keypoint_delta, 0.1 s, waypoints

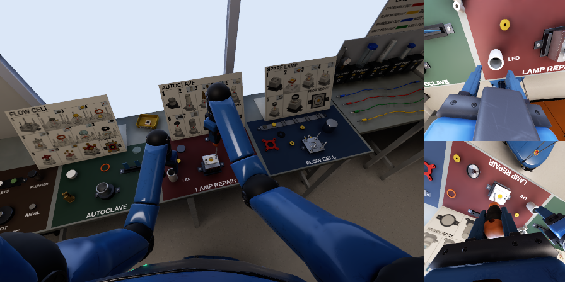R 18 664 484, 0 100 0, -63 0 -78, 32. L -187 798 405, -1 100 0, 99 1 -10, 56. Base. Camera 910, 0 82 57, 100 0 0

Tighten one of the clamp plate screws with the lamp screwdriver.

R497500497468500479535501519 L500500500 B500500500
